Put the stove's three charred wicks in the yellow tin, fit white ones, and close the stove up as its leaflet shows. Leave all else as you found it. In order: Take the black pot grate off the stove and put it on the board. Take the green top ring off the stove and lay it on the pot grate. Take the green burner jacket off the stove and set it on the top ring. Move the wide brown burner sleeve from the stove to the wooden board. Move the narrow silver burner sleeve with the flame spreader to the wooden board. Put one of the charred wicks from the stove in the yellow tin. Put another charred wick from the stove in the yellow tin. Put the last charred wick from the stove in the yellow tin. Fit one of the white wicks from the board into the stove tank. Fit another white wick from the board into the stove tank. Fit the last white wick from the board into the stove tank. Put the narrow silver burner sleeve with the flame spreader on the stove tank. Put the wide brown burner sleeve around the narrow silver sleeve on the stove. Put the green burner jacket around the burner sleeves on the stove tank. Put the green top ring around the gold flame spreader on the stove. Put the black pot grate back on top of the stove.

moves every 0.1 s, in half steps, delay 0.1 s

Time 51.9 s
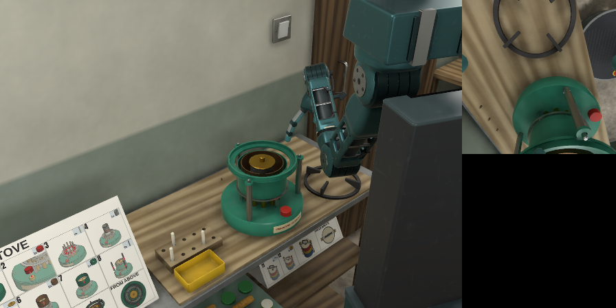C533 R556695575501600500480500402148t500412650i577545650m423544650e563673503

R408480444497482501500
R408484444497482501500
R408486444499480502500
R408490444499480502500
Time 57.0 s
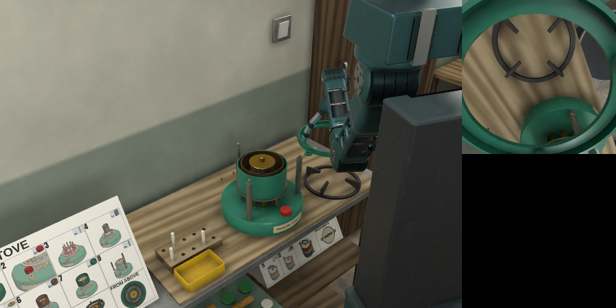C533 R577705584499600498468498405148t500404645i579546649m420546648e571671507

R514604508501516498500
R503604502503516499500
R498594499503514499500
R497580498501512498500
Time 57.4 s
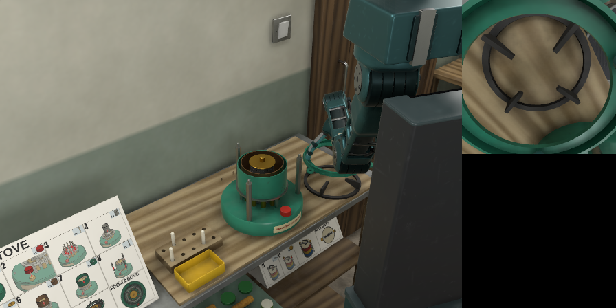C533 R581727587499600498456498410148t500403645i579546649m420546648e572672506

R496556500501508498500
R497534498502504501500
R498512499502502501500
R499504497
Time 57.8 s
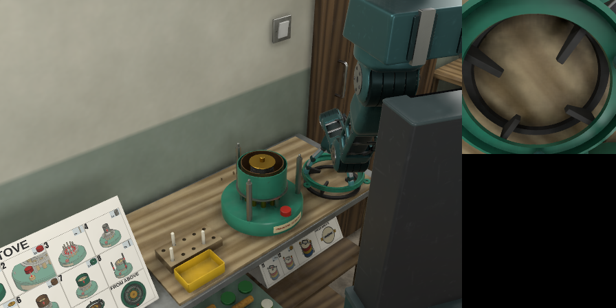C533 R581740586499600499450498413148t500403645i579546649m420546649e572671507

hold
hold
Rt500506504i498499501m503498502
R498502499
hold
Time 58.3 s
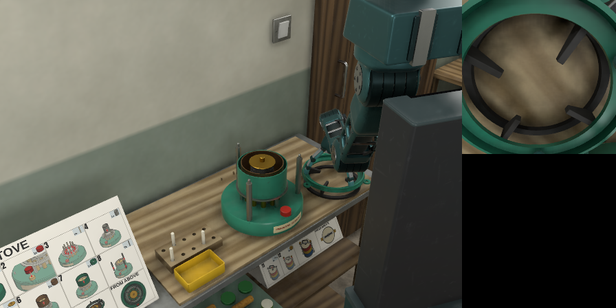C533 R581740586499600499450498413148t500404646i579546649m420546649e572671507

R500498500t500502501i496498501m504498502
R499476497500498500500t500510504i485491506m515491506
R498452496500494500500t500517506i475485508m525485508
R491428495500490500500t500502501i502501499m498501499
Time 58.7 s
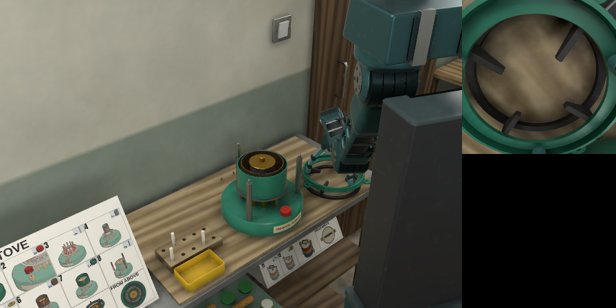C533 R581735586499600499452499412142t500416651i567539654m433539654e572672505

R481412489500484500500
R467406482500482500500i515509494
R452410475500480500500
R438420467498480499500
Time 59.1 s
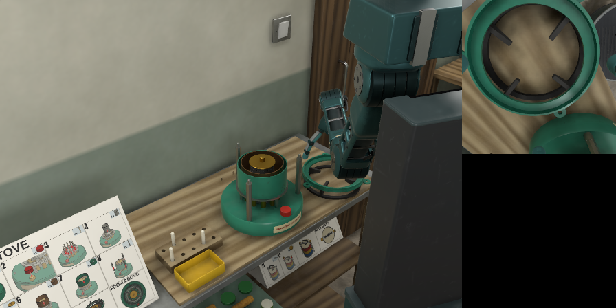C533 R574716583500600500463500407148t500412650i576544650m424544651e570674502

R428430461497482501500
R423442457499482502500
R418450454499480502500
R414456452498480499500
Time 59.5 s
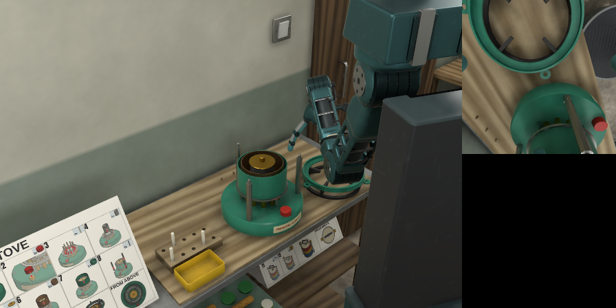C533 R558703574500600500477500403148t500411650i577544650m424544650e565675499

R410462452498480499500
R408470451499482502500
R408474451499482502500
R408478451500480500500
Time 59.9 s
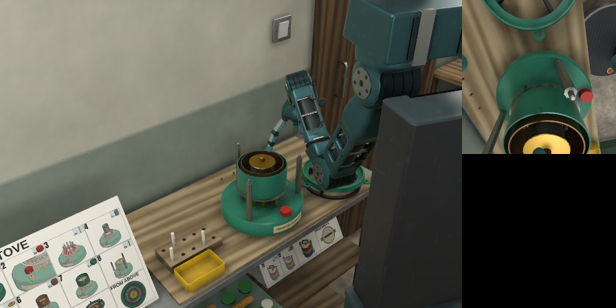C533 R539695563500600500490500400148t500411650i577544650m424544650e558676496

R408484451500480500500
R414498452497482501500
R425514458497484501500
R449532471499486502500
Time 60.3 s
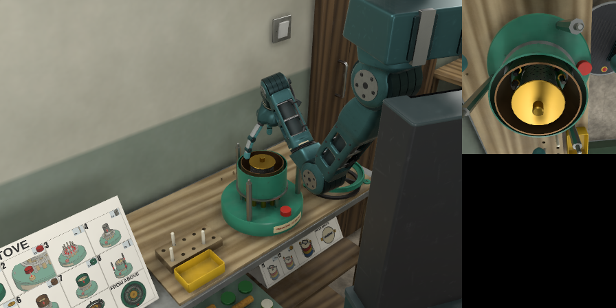C533 R521695553501600500504500400148t500411650i577544650m424544650e551676492

R473540486499490502500
R490528494
hold
hold
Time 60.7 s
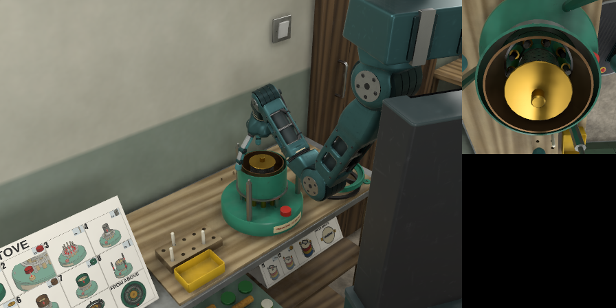C533 R517700551500600500508500400148t500411650i577544650m424544650e552677489

hold
hold
R501514503t500498499i502501499m498501499
R501528503t500493495i507504495m493504495
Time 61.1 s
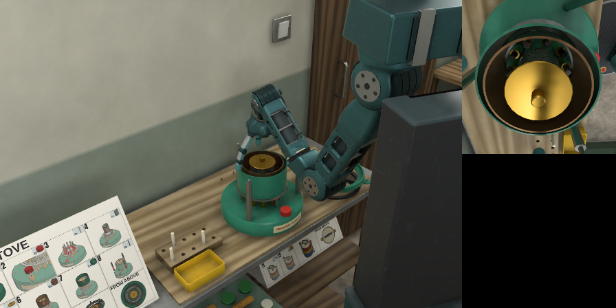C533 R517701551500600500508500400148t500411650i577544650m423544650e552678488

R502534501500498500500t500492495i507504495m492504494
R500530500
R500518500
hold
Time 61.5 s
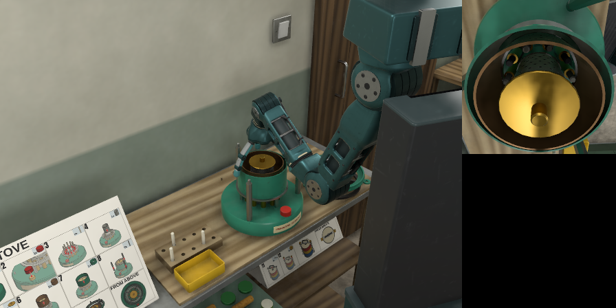C533 R517707552500600499509499400148t500403645i583548645m416548645e553679486

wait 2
R501502498t500505503i497498502m503498502
R501504498t500510507i492496506m508496506
R500504500t500513507i489494507m510494507
Rt500510505i490494506m510494506
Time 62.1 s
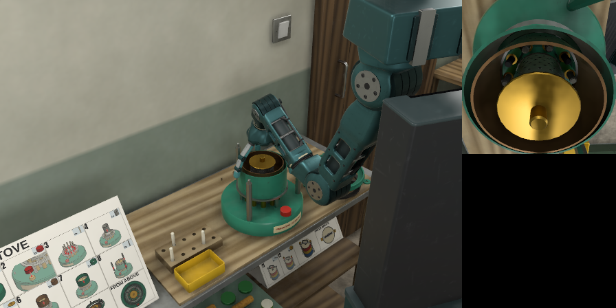C533 R517708551500600500509500400148t500409649i580546648m419547647e554679486

R500502500t500508502i490494503m511494504
R500502500t500501500i501500500
R500504500t500496498i497498502m502499501
R500504500t500501500i491495504m506496503
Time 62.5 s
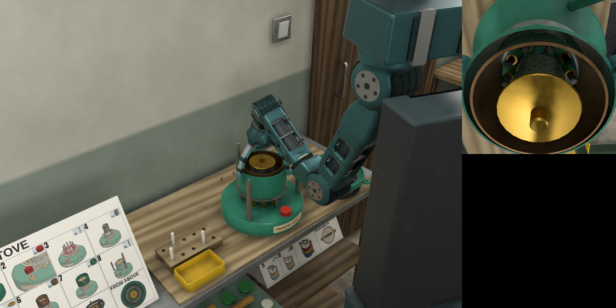C533 R517708551500600500509500400148t500415651i575543651m428542651e554679486

R502504501t500506501i485491505m510494504
R502500501t500506502m512493505
R500484500i488493504m512493504
R499460502
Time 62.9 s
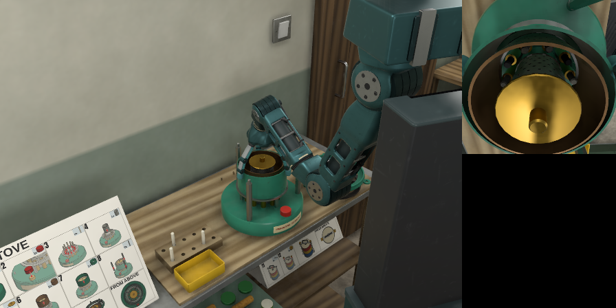C533 R517709551500600500509500400148t500415651i572542652m428542652e554679486

R499426502502506501500
R500402500502510501500m511494504
R502398501500510500500
R507406504498510499500
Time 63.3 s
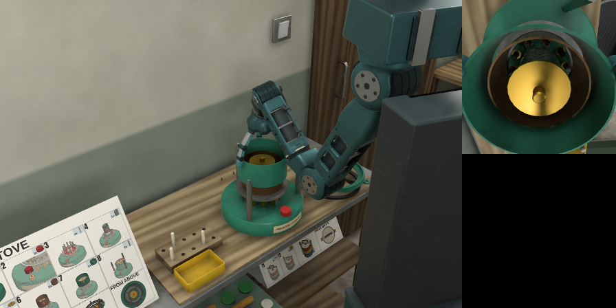C533 R517692552499600501505501400148t500415651i572542652m428542652e548675493

R527424517498512499500
R552446530500512500500
R577470543500512500500
R594486550500512500500
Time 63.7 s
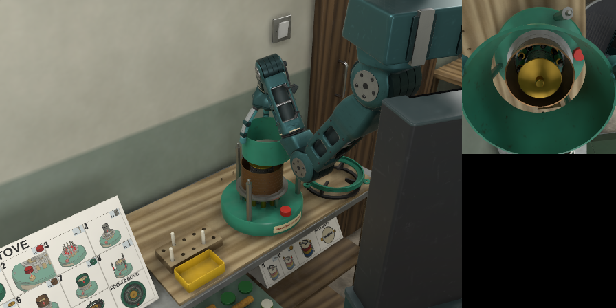C533 R523679555500600500497500400148t500415651i572542652m428542652e547671500

R599500553498512499500
R598508555501514498500
R596514554501514498500
R594518553501514498500
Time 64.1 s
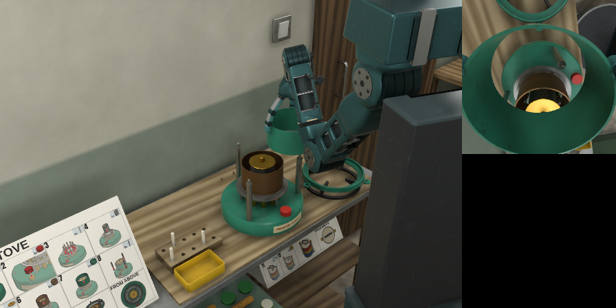C533 R546679568500600500487500401148t500414651i572542652m428542652e558669508

R592526552501514498500
R592536549502514501500
R585548545502512501500
R577562543501510498500m510493504
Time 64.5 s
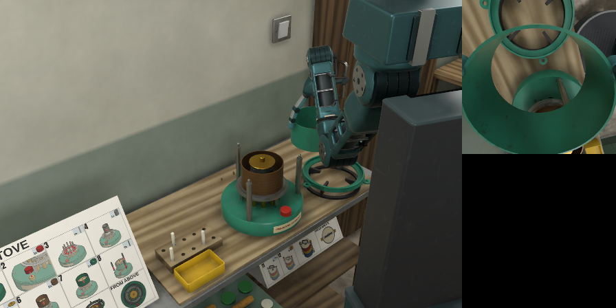C533 R566686579499600500477500403148t500414651i572542652m428542652e568669510

R564578537501508498500m510493504
R552590530503506499500m510493504
R537598520m510493504
R525602513m510493503
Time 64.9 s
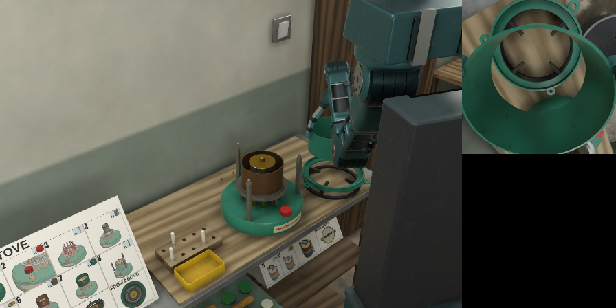C533 R578700585500600499472499404148t500414651i572542652m428542652e572670509

R511598505501498498500t499506502m510493503
R502586501t499506502m510493503
R497562498t499506502m509493504
R497538498t499506502m509493504
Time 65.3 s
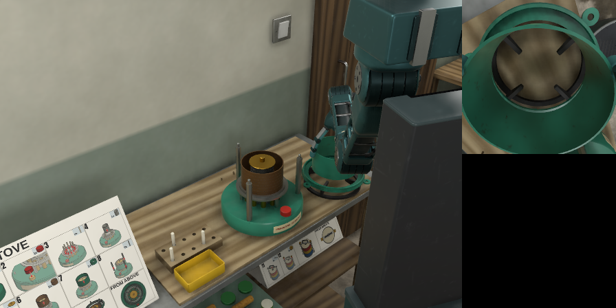C533 R582721587500600499472499404148t500414651i572542652m428542652e574672505

Rt499506502m509492504
R498502499t499506502m510492503
R498502499t499506502m510492503
Rt499506502m509492503
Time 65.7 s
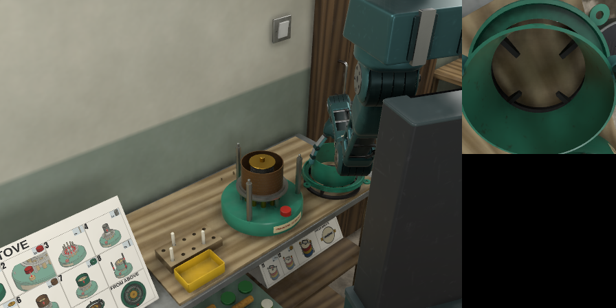C533 R582726587500600500472500404148t500414651i572542652m428542652e573673504

Rt499504501i491495503m507494503
Rt500501500i497498501m502498501
R500498500t500499500i501500500m499500500
Rt500499500i501501500m499501500
R500492500t500498500i502501500m499501500
R500472500t500498500i502501500m498501500
R498450499t500495498i504502498m496502498
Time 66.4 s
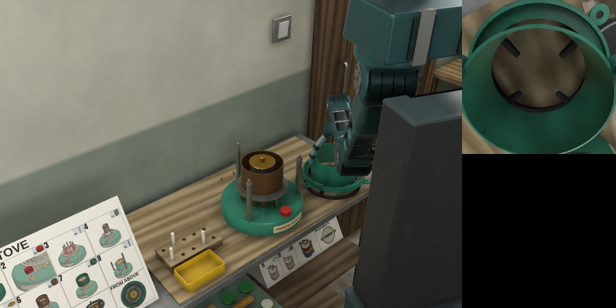C533 R581724587500600500472500404148t500412650i574543652m426543651e573673504

R489430495500498500500t500497499
R477422488500496500500t500499499
R453428473500492500500
R428440461499488502500
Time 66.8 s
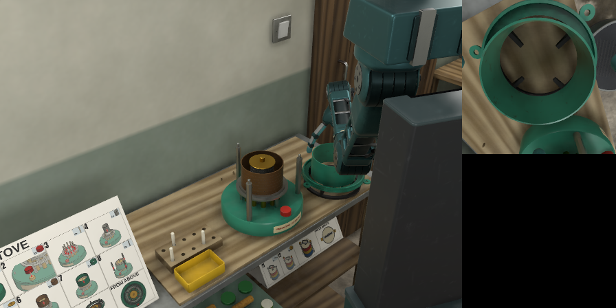C533 R579712586500600501473501404148t500409649i578545650m423545650e573672505

R414452452497484501500
R408462448497484501500
R406470447498484499500
R406474447497484501500
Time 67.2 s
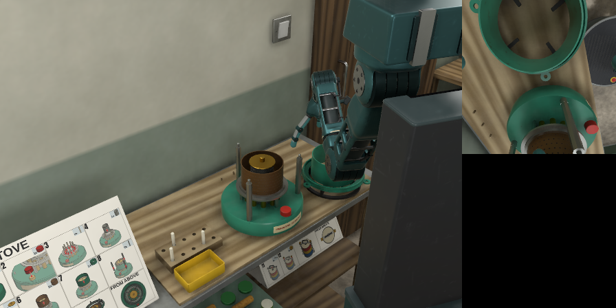C533 R560700575500600501485501401148t500409649i578545650m422545650e565675500

R406478447497486501500
R404480446499486502500
R404484446499484502500t500501501
R404488446497484501500
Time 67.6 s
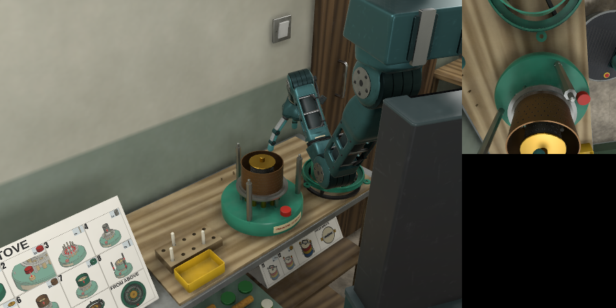C533 R539695564500600501496501400148t500409649i578545650m422545650e557676495

R406496450498486499500
R413506454500486500500
R438522464499488502500
R464532478499492502500
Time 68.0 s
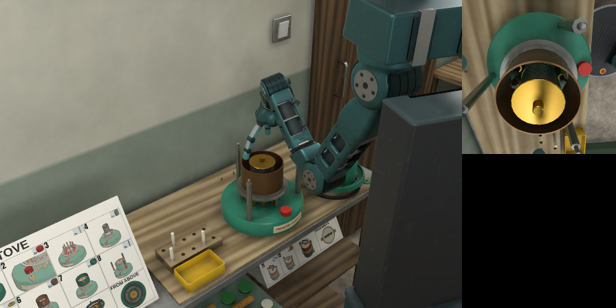C533 R520695553501600501507501400148t500410650i578545650m422545650e551677491

R486524492499496502500
hold
hold
R500500500
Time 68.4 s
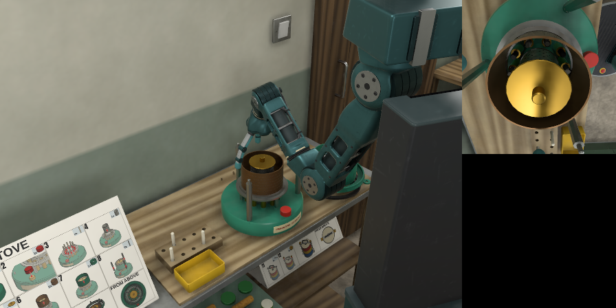C533 R517699551500600500510500400148t500410650i578545650m422545650e551677489

R498504499t500503502i496498503m503498502
R500524500t500509503i491495503m508495503
R502546501t500512503i487493503m511494503
R502550501t500510501i488493501m510494502
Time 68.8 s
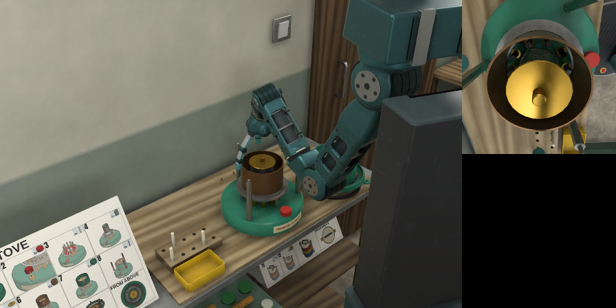C533 R517702551500600500509500400148t500416652i573542652m427542652e553678487

R500542500i490494500m509495501
R500524500t500502499i492495499m510494500
R500510500t500505500i500500499
Rt500509500i502501500m499501500
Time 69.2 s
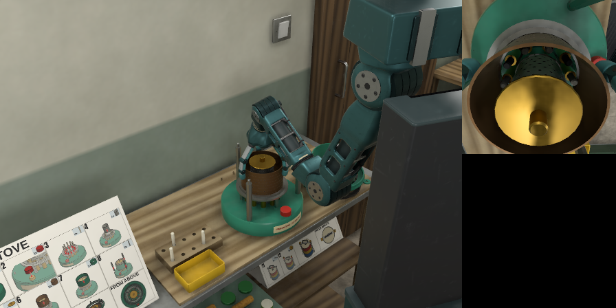C533 R517710551500600500509500400130t500424653i562536652m437536653e554679485

R500502500t500504501i497498501m501499501
R500504500t500501502i488493502m508495502
R500500500t500503502i480489502m515491502
R500484500500498500500t500507502i478488502m518490502
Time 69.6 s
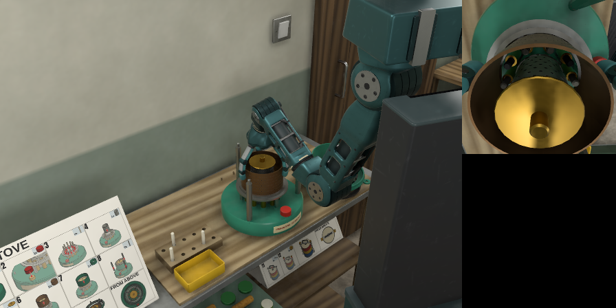C533 R517710552500600500509500400128t500428653i563536652m437536653e554679485

R500460500500496500500t500509501i480489501m517491501
R497430501500492500500t500508501i481490501
R494408501500486500500m517491501
R484400500500482500500
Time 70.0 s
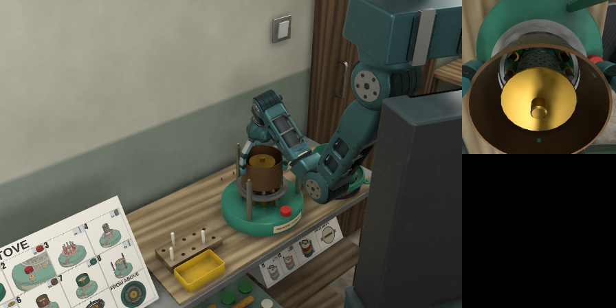C533 R517700551500600500514500401126t500428654i561535652m438536653e551677490

R472404497500482500500i481490501m517491501
R449424495500484500500i481490501m517491501
R430452495498486499500i481490501m517492501
R413486493498484499500i481490501m518492501
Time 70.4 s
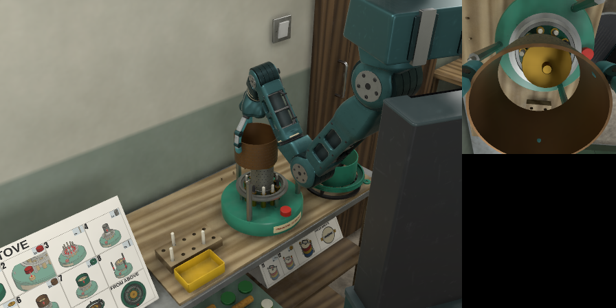C533 R511683551500600501525501403126t500428654i561535652m438536653e544672497

R402512492500484500500i481490501m518492502
R402534492499482502500i481490501m518492502
R404546493499482502500i481490501m518492502
R408556493501482503500i481490501m518492502
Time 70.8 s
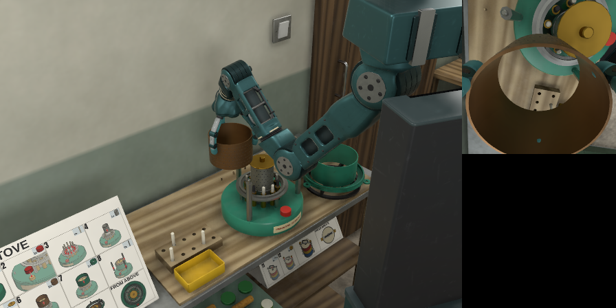C533 R491684549501600500537499407126t500428654i561535652m438536652e535667497

R413562493501484503500i481490501m518492502
R420572493502482501500i481490501m518492502
R424578493502482501500i481490501m518493501
R435586495501482503500t501507501i481490501m518493501
